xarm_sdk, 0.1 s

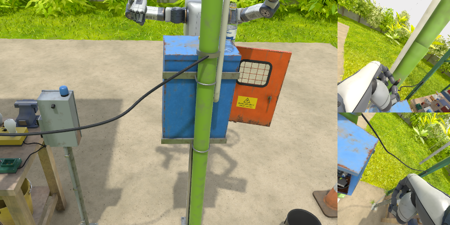R 300 -388 1552, 0 0 -100, 97 -26 0, 0, tips 17 37 105, 20 49 106, 7 44 66, -10 42 59, -22 41 53. L 539 26 1803, 3 -91 -41, -99 1 -10, 0, tips 18 -33 106, 19 -53 108, 6 -43 68, -10 -42 60, -21 -41 54. Camera 1777 -324 2029, -82 5 -57, 4 100 3
right.set_servo_cartesian([300.2, -387.6, 1552.3, 180.0, -0.2, 75.2])
right.set_gripper_position(0)
right.move_thumb(17.4, 36.7, 104.8)
right.move_index(19.7, 48.7, 106.4)
right.move_middle(6.6, 44.1, 65.9)
right.move_ring(-9.9, 41.7, 58.8)
right.move_little(-21.8, 40.5, 53.2)
left.set_servo_cartesian([539.0, 25.6, 1802.5, -166.5, -64.8, -103.1])
left.set_gripper_position(0)
left.move_thumb(17.9, -33.3, 106.3)
left.move_index(19.0, -53.0, 107.8)
left.move_middle(6.5, -43.5, 67.6)
left.move_ring(-9.6, -41.6, 60.1)
left.move_little(-21.0, -40.6, 54.4)

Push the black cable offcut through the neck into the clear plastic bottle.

right.set_gripper_position(3)
right.move_thumb(17.5, 36.7, 105.9)
right.move_index(19.7, 48.7, 107.4)
right.move_middle(6.6, 44.1, 66.9)
right.move_ring(-9.9, 41.7, 59.8)
right.move_little(-20.7, 40.5, 54.2)
left.set_servo_cartesian([561.5, 18.8, 1805.6, -174.2, -69.7, -92.0])
left.move_thumb(17.8, -34.3, 105.3)
left.move_index(19.1, -49.8, 106.1)
left.move_middle(6.4, -43.5, 67.8)
left.move_ring(-9.7, -42.1, 59.2)
left.move_little(-21.1, -40.6, 54.0)
